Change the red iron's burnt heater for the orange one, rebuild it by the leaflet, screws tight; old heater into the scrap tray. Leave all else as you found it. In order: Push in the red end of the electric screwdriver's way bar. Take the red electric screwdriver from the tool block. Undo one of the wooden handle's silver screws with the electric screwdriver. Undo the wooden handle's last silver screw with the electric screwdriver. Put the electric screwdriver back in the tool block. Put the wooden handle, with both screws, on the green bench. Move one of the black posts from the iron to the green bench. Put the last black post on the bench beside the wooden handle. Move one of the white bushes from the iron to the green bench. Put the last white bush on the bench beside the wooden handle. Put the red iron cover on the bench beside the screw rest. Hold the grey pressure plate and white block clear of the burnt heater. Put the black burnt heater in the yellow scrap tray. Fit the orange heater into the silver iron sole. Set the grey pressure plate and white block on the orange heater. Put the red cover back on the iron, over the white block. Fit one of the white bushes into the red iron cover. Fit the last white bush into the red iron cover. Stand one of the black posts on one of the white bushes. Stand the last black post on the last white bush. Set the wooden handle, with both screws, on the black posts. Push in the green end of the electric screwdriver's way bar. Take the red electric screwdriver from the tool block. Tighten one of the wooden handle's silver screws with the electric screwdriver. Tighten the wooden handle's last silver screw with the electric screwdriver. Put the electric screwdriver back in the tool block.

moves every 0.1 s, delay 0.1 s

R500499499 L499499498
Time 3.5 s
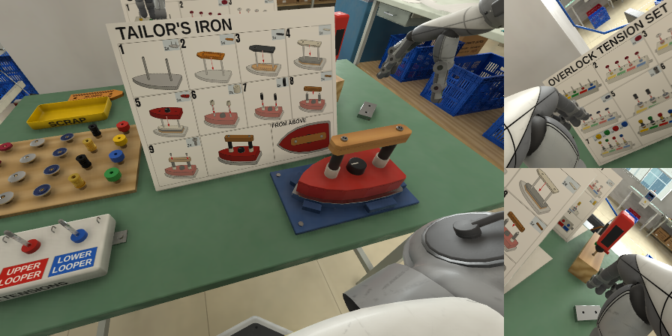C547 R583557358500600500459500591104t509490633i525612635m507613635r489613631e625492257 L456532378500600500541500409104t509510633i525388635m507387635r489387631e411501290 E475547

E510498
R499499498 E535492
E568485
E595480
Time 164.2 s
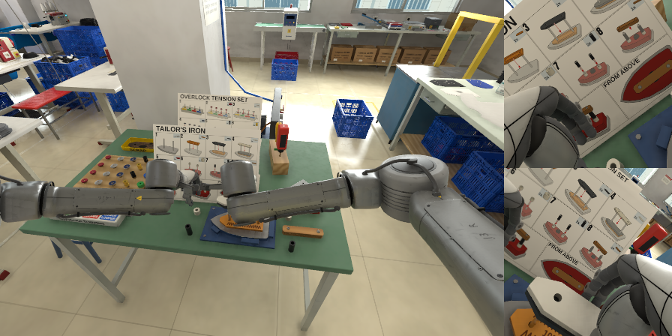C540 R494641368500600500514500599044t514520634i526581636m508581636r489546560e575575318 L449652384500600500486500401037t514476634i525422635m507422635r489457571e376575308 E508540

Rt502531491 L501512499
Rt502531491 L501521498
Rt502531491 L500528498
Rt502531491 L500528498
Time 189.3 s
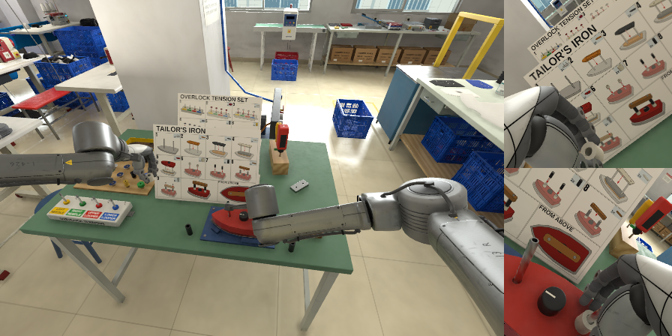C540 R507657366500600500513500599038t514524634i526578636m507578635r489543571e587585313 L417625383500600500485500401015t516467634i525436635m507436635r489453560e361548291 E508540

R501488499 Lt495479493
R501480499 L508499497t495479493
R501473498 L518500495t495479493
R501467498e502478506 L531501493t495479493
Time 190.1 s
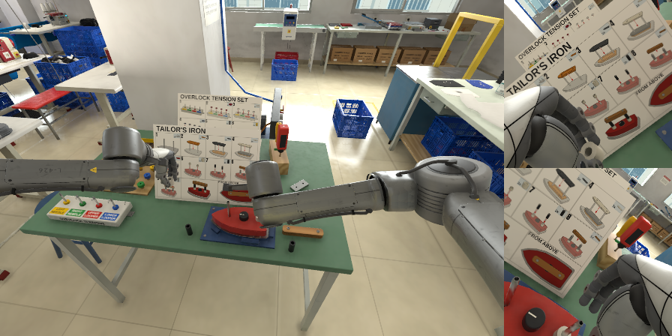C540 R508637366500600501514499599037t514524634i526577635m507577635r489543571e590574316 L438626379500600500486500401015t516467634i526436635m507436635r489453560e365553298 E508540

R521493484t500503500i500498500m500498500r500500501 L555502488t497470488i498510496m498517491e525517530
R528501478t501511498i499494499m499494498r500500498 L555503488t497470488e529517531
R534505474t500500501i500501500m500501500r500500499 L555504487t497471488e533520531
R535510473t499496501i500502501r500500501 L552504488t497471488e534518529
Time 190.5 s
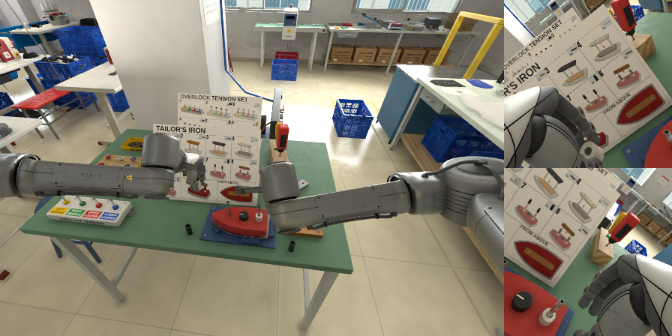C540 R519635357500600501513499599023t516532633i525572635m507572634r489543570e602572311 L464628374500600500486500401014t516466634i526436635m506436635r489453560e379563313 E508540

R534516473 L547506489t497471488i498511496
R528521477i500501500r500500501e525509483 L537504492t497471489
R523524481 L526504494t496471489
R516521487 L515502496t496471488
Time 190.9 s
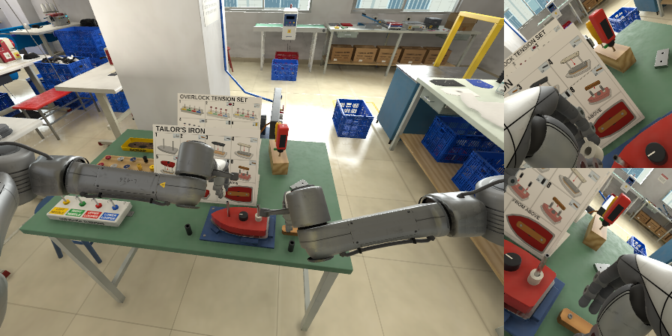C540 R530642348500600501513499599033t515526634i525575636m507575635r489543572e611575305 L479630371500600500486500401014t516466634i526436635m506436635r489453560e388568321 E508540

R511517491 Lt496471488
R506510494 L501499498t496471488
R502504497 Lt496471488
Lt496471488
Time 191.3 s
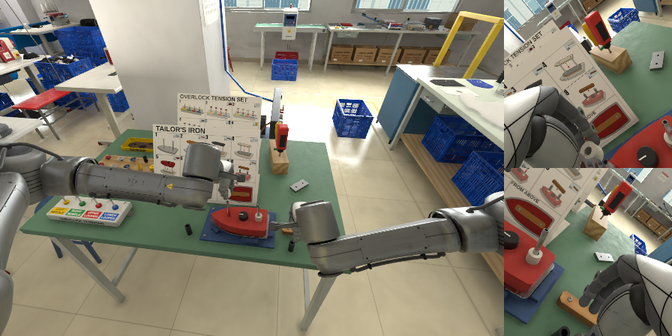C540 R534648345500600500513500599033t515526634i525575635m507575635r489543572e616579300 L481630370500600500486500401014t516466634i526436635m506436635r489453560e391569322 E508540

Lt496471489
Lt496471489
Lt496471489
L500501499t496471488
L500508499t496471488
L500515499501499500500t496471488
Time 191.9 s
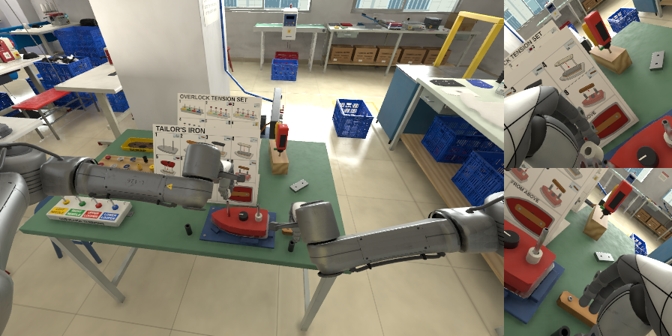C540 R534648345500600500514500599033t515526634i525575635m507575635r489543572e616579300 L481631370500600500486500401014t516466634i526437635m506436635r489453560e391570322 E508540

L500516499t496471488
L500513499t496471489
L500510499t495472489
L500507499t495471489
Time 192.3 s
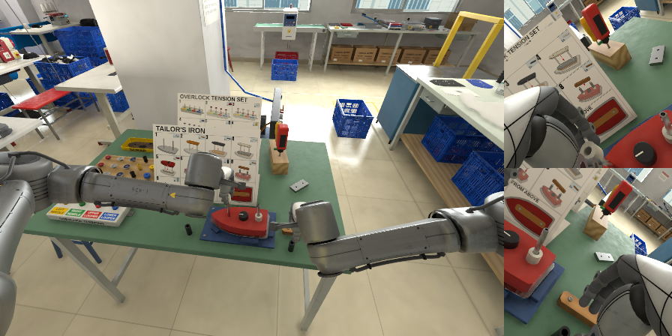C540 R534648345500600500514500599033t515526634i525575635m507575635r489543572e616579300 L481638370500600500487500401014t516466634i526436635m506436635r489453560e392575321 E508540

L500504499t495471488
Lt495471488
Lt495471488
Lt495471489
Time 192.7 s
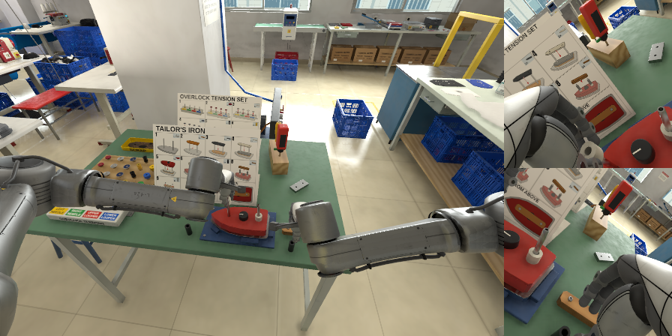C540 R534648345500600500513500599033t515526634i525575635m507575635r489543572e616579300 L481640370500600500487500401014t516466634i526436635m506436635r489453560e392576321 E508540

L500500498t495472489
L500507499t494474490i498510497m500516492e502501501
R500501498 L501515499t494475491i498509497
R500509499 L501522499t494476491m500515492
R500517500 L500526498t494476491i498508497m499514493
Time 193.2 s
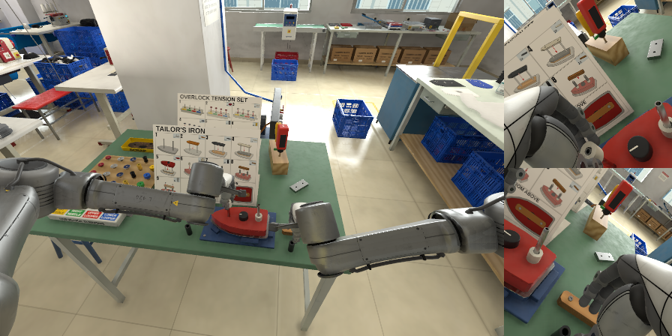C540 R534650345500600500513500599033t515526634i525575635m507575635r489543572e616581300 L481646370500600500487500401015t516467634i525437635m507436635r489453560e393579321 E508540

R500525500 L500524499t494484495i499504499m499510496
R500529499e495516497 L500521499t494484495
R500527498e495515497 L500515499t494484495
R500521499t501503500i500498500m500498500e496513497 L500510499t495488497i500503499m500508497
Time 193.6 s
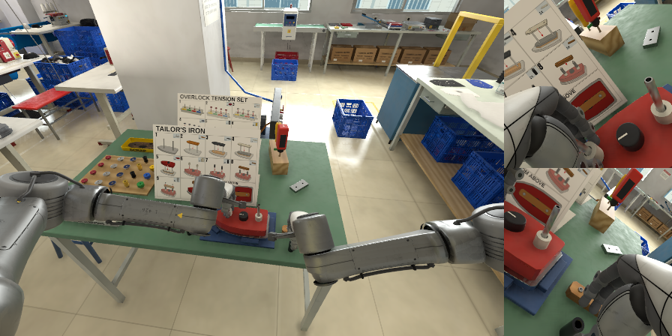C540 R534662345500600500513500599033t515526634i525575635m507575635r489543572e614588298 L481656370500600500487500401015t516467634i525436636m507435635r489453560e394585319 E508540

R501517499t501506500i500495500m500495500e496510498 Lt499497499i500501499m500502499
R501511499500500500500t501506500i500495500 Lt500500499i500499500m499500500
R500505499t501505500i500495500m500495500 Lt500500499m500499500
Rt501504500i500495500m500495500 Lt500501500i500499500
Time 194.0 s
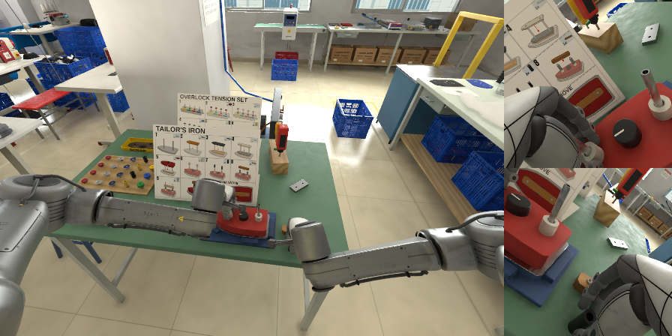C540 R534667345500600500513500599021t516533634i525570635m507570635r489543572e613591298 L481657370500600500487500401019t515469634i526435635m507434636r489453560e394586319 E508540

Rt501504500i500495500m500495500 Li500499500m500499499
Rt501504500i500495500m500495500 L500498499t500503500i500496500m500497499
Rt501504500i500495500m500495500 L500492498t499505500i500491500m500492500r500502504
Rt500499500i500494500m500499500 L501484498t499508500i500489500m500490500r500503507
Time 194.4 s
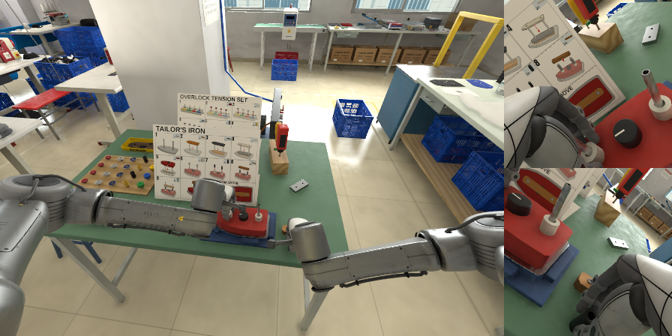C540 R534667345500600500513500599013t516536635i526565636m507565636r489543572e613591298 L481656370500600500487500401023t515471634i526432635m507431635r489453560e394586319 E508540

Rt501507498i499497499m500497499r500500499 L501476499t499505500r500503507e499485505
R500497499t502517494i499495497m499494496r500500497 L501470500t500502500r500501506e498480506
R500488499t503523491i498493496m499491495r500500497 L500465499r500500504e498477506
R499478500t501517494m499493496r500500497 L499463499t500497501i500502500m500501501r500500503
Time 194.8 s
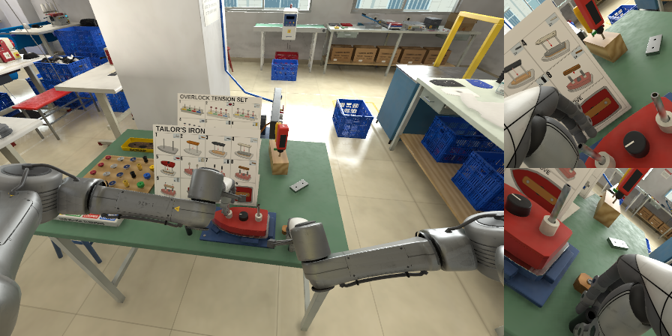C540 R534667345500600500513500599010t517538634i526563635m507564635r489543570e613590298 L481646370500600501487501401038t514477634i526422635m507422635r489456569e393580321 E508540

R494470504t501515495i498491497m500492497r500500497 L496469498t500496500m500501500
R489465508t501515495r500500497e493480513 L492479496t501488498i499506499m499505499r500500499
R482460513t501516495r500500497e487476518 L483491495t500498500i500501500m500501500r500500501
R477458516t501516494m500491496r500501497e483475520 L474501493t500502500r500500501
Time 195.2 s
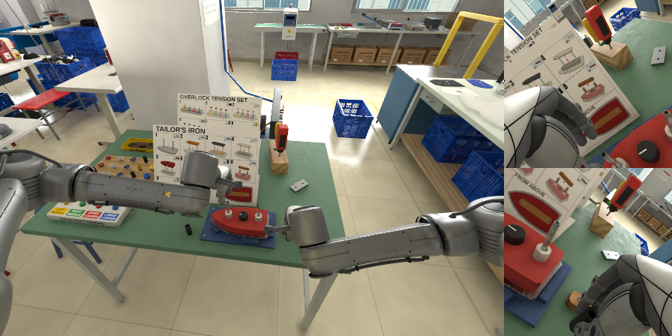C540 R530654348500600500514500599009t517539634i525564635m507564635r489543566e612584301 L478634370500600501487501401027t515469633i525427635m507426635r489456570e390572321 E508540

R475457517t501518494i498490497r500501497e480475520 L465508491t499505501m500499501
R475456518t501518494m499490496r500501497e479474519 L459511490
R475458517t501519493e477475518 L457515488
R476464517t501519493i498489496r500501498e476478516 L458517488
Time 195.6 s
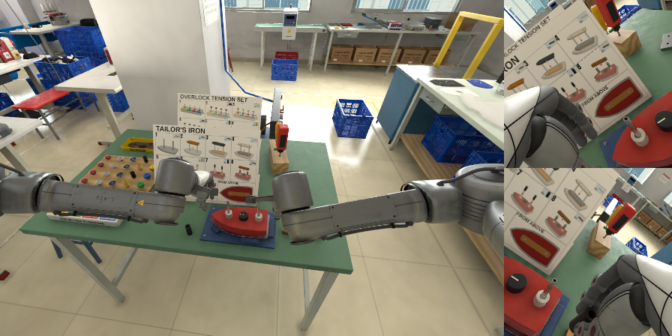C540 R519633357500600500513500599009t517539634i525563635m506563635r489545562e602570311 L461639365500600501487501401033t515474634i526425635m507425636r489456571e375569309 E508540

R476475518t501520493 L464519490
R478487518t501520492m500490495r500502499 L471518492
R483497514t501521492i498488496m500489495 L480515494
R488501510t501522492 L487510496
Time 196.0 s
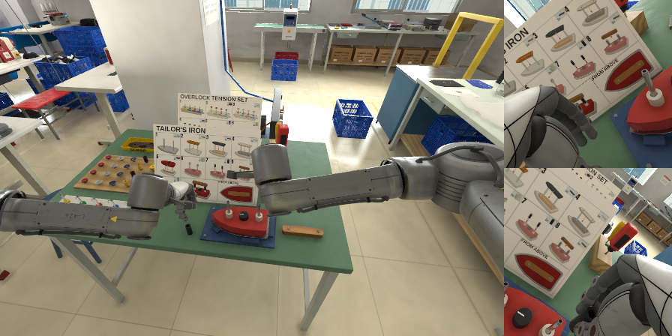C540 R509626365500600499514501599008t517539634i525563635m506563635r489547560e592566316 L448647362500600500487500401033t515474634i526425635m507425636r489456572e368569299 E508540

R494501504t501521492 L494504497
Rt501522492i498488495
Rt501522492
Rt501522492
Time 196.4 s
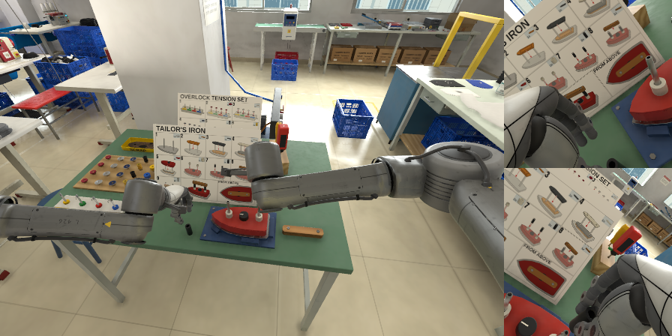C540 R507627366500600500514500599008t517539634i526563635m507563635r489547560e590567317 L446648362500600500487500401033t515474634i526425635m507425636r489456572e366570298 E508540

R501501499t501522492
R501508499t500522492
R501515498t500522491
R501516498t500522491
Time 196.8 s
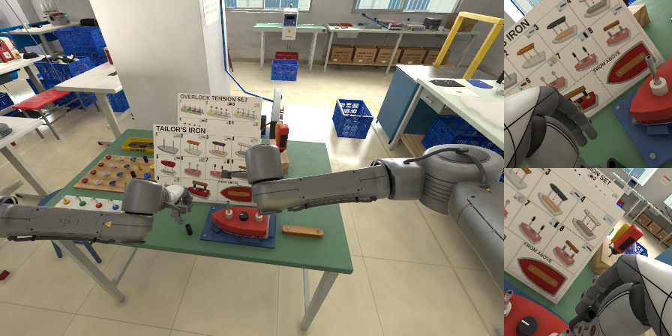C540 R507630366500600500514500599008t517539634i526563635m507563635r489547560e590569316 L446648362500600500487500401033t515474634i526425635m507425636r489456572e367570298 E508540

R501513498t500522491e499506499
R501510498t500521492 L501499499
R501507499t500521492
R501504499t500521492
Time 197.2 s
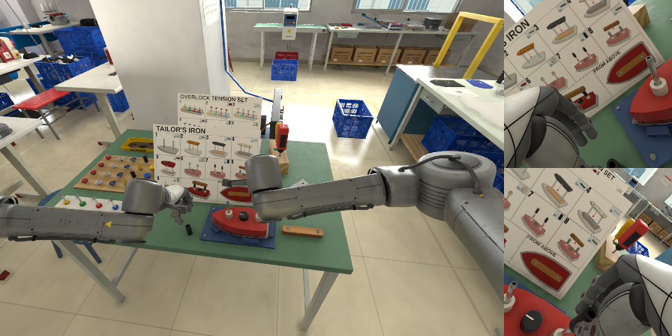C540 R507636366500600500513500599008t517539634i526563635m507563635r489547560e589572316 L446649362500600500487500401033t515474634i526425635m507425636r489456572e367570298 E508540

Rt500521492
Rt500521492
Rt500521492
R501501498t500521492 L501501499
R501508499t500521492 L501508499
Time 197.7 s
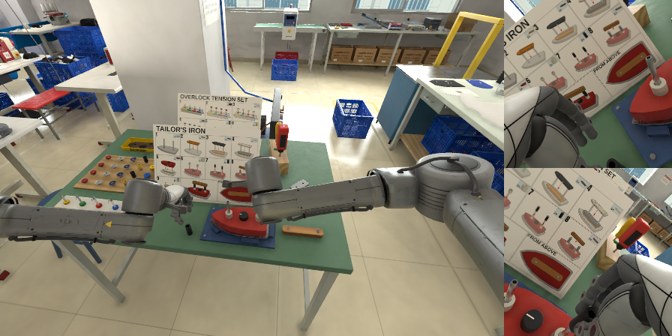C540 R507636366500600500513500599008t517539634i526563635m507563635r489547560e589572316 L446649362500600500487500401033t515474634i526425635m507425636r489456571e367570298 E508540

R501516499t500521492 L501517499
R501521499t500521492 L501525499e506516503
R501521499t500521492 L501529499
R501517498t500521492 L502527498500501500500
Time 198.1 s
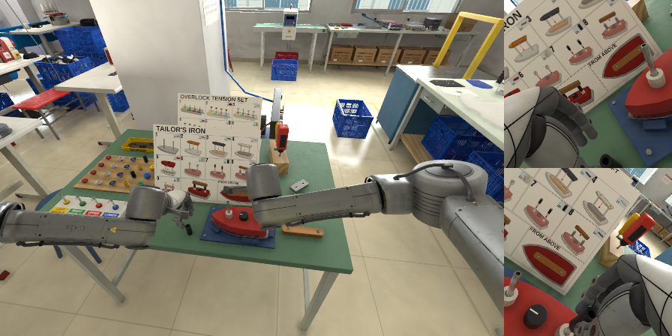C540 R508642366500600500513500599008t517539634i526563635m507563635r489547560e589576315 L446656362500600500487500401033t515474634i526425635m507425636r489456572e368574299 E508540

R501511499t500515494i498492497m500492496 L501522498t500497500i500502500m500503500
R501505499t500505499i499498499m500498499 L501516499t501494500i500505500m500506500
Rt500501500i500501500m500501500 L501510499i500505500
Rt500500499 L501505499t501495500i500505500m500506500
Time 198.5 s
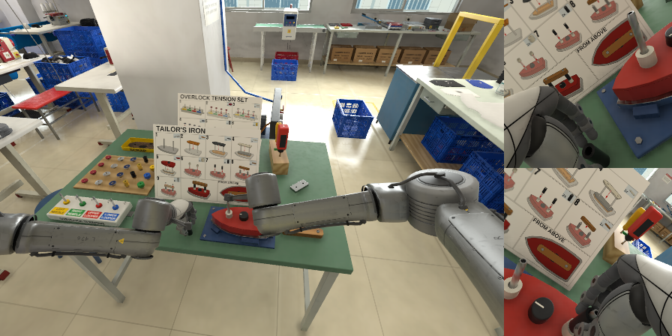C540 R508648366500600500513500599010t516538634i526563635m507564635r489547560e588580314 L446666362500600500486500401027t515471634i526427635m507428636r489456572e370581298 E508540

Rt500500499i500501500m500501500 Lt501496500i500505500m500506500
Lt501496500i500505500m500506500
R501497499t500497500i500503500m500503500 Lt501496500i500505500m500506500
R501491499t499493501i500508500m500508500r500498504e501492502 Lt500501500i500505500m500501499
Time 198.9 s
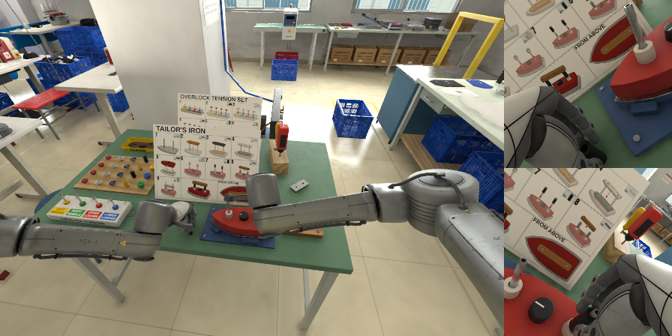C540 R508648366500600500513500599013t516536634i526565635m507565635r489547560e588580314 L446668362500600500486500401015t516465634i526434636m507435636r489456572e370582298 E508540

R500484499t498490501i500510500m500511500r500499505 Lt500501500i500506500
R500476499t499493500m500507500r500499506 Li500504500m500500499
R502472499t500499500i499500500m500499500r500499506 L501496498t501488497i499503498m500506498r500500499
R506476497t500499500i500501500m500499500r500499505 L501487498t502480494i498505497m500509497r500500497
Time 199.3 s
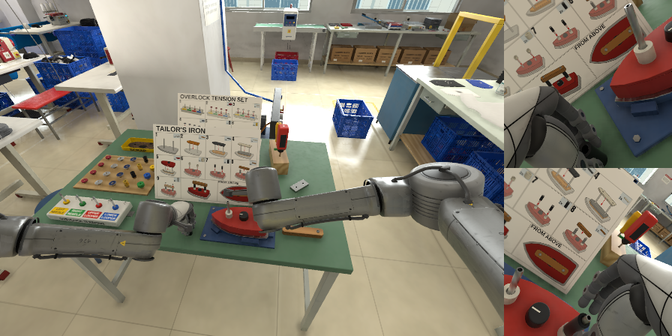C540 R507642366500600500514500599032t515527634i526575635m507576635r489545565e589576315 L446667362500600500486500401013t516467635i526439636m507436635r489456572e370582298 E508540

R511484497t499495500i500504500m500504500r500499504 L503477500t501487496i499503498m500506498
R519496497t499494500i500506500m500507500r500499502e516494496 L509469501t501487496i499506498m499507498r500500497e502482509
R528506496m500505500e522499492 L517464503t501485495i498508497m499508496r500500497e506481514
R537513495e530504486 L525460505t501483495i498509497m499510496r500500497e511484519
